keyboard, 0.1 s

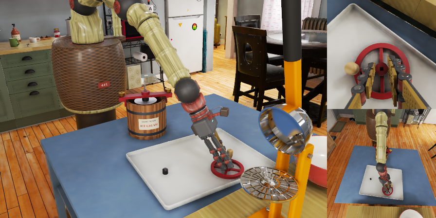R 197 547 838, 47 87 -17, -34 0 -94, 24. Base. Camera 1435, -1 38 92, 100 3 0

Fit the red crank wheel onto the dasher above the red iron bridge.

> r10 w1 x11
